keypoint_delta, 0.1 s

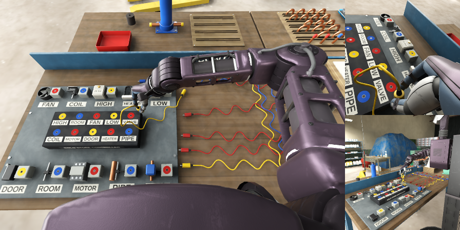R -113 457 267, -21 92 -34, -68 12 73, 4, tips 12 28 104, 14 51 105, 5 38 53, -8 36 47, -18 35 43. Base. Head 0 62. Camera 606, 0 88 47, 100 0 0

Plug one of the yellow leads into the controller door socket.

R441509492475488490479486482t501510497i501490497m500500501r500500500l500500500 B500500500 E501500
